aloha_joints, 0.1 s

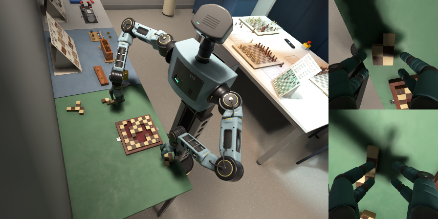R joints 64 82 -108 120 60 -59 -43, 303 -352 61, -3 -6 -100, -3 100 -6, 32, tips 19 -24 130, 19 25 130, -19 23 130, -19 -25 131. L joints 62 51 -116 132 -137 70 65, 235 154 57, -1 0 -100, 88 -48 -1, 61, tips 19 39 131, 19 -38 131, -19 -38 131, -19 38 131. Torso joints 792. Base. Camera 737 450 1101, -49 -42 -76, -79 59 18
[1.089, 0.894, -2.026, 2.300, -2.389, 1.228, 1.131, 0.54, 0.019, 0.039, 0.131, 0.019, -0.038, 0.131, -0.019, -0.038, 0.131, -0.019, 0.038, 0.131, 1.116, 1.425, -1.878, 2.095, 1.044, -1.033, -0.744, 0.29, 0.019, -0.024, 0.130, 0.019, 0.025, 0.130, -0.019, 0.023, 0.130, -0.019, -0.025, 0.131, 0.792, 0.000, 0.000, 0.000]

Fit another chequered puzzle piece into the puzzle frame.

[1.089, 0.895, -2.026, 2.297, -2.388, 1.224, 1.128, 0.55, 0.019, 0.039, 0.131, 0.019, -0.038, 0.131, -0.019, -0.039, 0.131, -0.019, 0.039, 0.131, 1.095, 1.512, -1.867, 2.025, 1.139, -0.909, -0.744, 0.31, 0.019, -0.026, 0.131, 0.019, 0.026, 0.131, -0.019, 0.026, 0.131, -0.019, -0.026, 0.132, 0.792, 0.000, 0.000, 0.000]
